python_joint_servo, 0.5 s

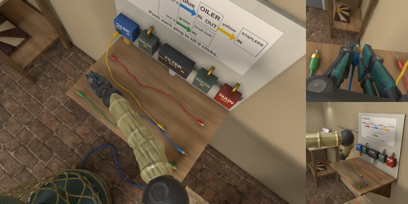R joints 92 1 56 90 14 -6 75, 635 390 884, -6 85 -53, 100 8 0, 15. Torso joints 720. Camera 591 -126 1851, 21 24 -95, 81 -59 3
arm.servo_j([1.613, 0.023, 0.984, 1.568, 0.250, -0.113, 1.301])
arm.gripper.move(0.015)
torso.move(0.720)

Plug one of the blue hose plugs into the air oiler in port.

arm.servo_j([1.641, 0.053, 1.069, 1.691, 0.359, 0.308, 1.400])
arm.gripper.move(0.000)
